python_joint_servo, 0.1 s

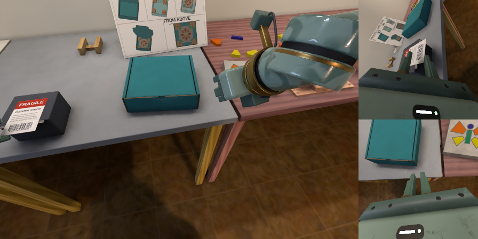R joints 139 40 -113 135 -134 73 63, 503 -102 146, 58 22 -78, 35 -93 0, 13. L joints 144 123 -130 111 -60 65 -156, 430 420 88, 64 -71 -30, -51 -11 -85, 32. Torso joints 184. Base. Head 0 52. Camera 214 0 408, 61 0 -79, 0 -100 0
right.servo_j([2.418, 0.705, -1.976, 2.360, -2.330, 1.268, 1.091])
right.gripper.move(0.013)
left.servo_j([2.519, 2.146, -2.262, 1.941, -1.054, 1.137, -2.727])
left.gripper.move(0.032)
torso.move(0.184)
base.move(0.000, 0.000, 0.000)
head.move(0.002, 0.908)

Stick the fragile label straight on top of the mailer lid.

left.servo_j([2.521, 2.139, -2.261, 1.947, -1.053, 1.124, -2.712])
